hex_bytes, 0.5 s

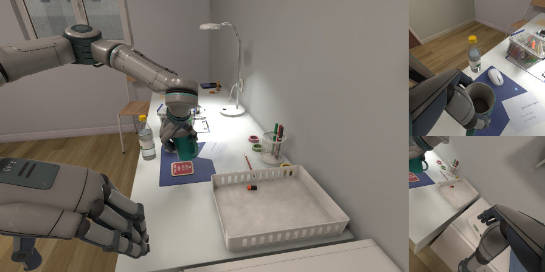R -137 223 154, 0 100 0, 95 0 32, 93, tips 15 -10 122, 21 103 119, 4 105 123, -13 105 119, -28 101 98. L -76 347 605, 40 84 38, 92 -33 -24, 64, tips 14 -7 123, 21 -86 123, 4 -85 123, -13 -81 120, -28 -81 106. Camera 1152, -1 48 87, 100 2 0

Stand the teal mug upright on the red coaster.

8008008008008008000008008008008008008008008008008008008008008008007586D79BC9D19779407A7800800800800800800800800800800800800800800800
